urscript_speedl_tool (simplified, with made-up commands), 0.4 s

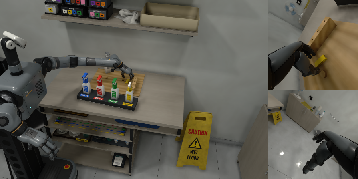R -369 841 646, 0 100 0, 99 0 -16, 96, tips 17 -13 122, 29 106 123, 6 107 125, -18 107 121. L -17 1178 1711, 8 95 29, -97 0 26, 46, tips 17 -16 123, 26 -78 125, 6 -78 125, -13 -41 67. Base. Camera 2051, 2 61 79, 100 -4 0

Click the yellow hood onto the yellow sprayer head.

right: speedl(in_tool([0.000, 0.000, 0.000, 0.00, 0.00, 0.00]), a=5)
right: rq_move(0)
right: set_thumb([0.000, 0.000, 0.000])
right: set_index([0.000, 0.000, 0.000])
right: set_middle([0.000, 0.000, 0.000])
right: set_ring([0.000, 0.000, 0.000])
left: speedl(in_tool([0.012, -0.003, 0.020, 0.00, 0.00, 0.00]), a=5)
left: rq_move(161)
left: set_thumb([0.000, -0.012, 0.000])
left: set_index([-0.002, 0.013, 0.000])
left: set_middle([0.000, 0.015, 0.000])
left: set_ring([0.000, 0.000, 0.000])
set_base([0.000, 0.000, 0.000])
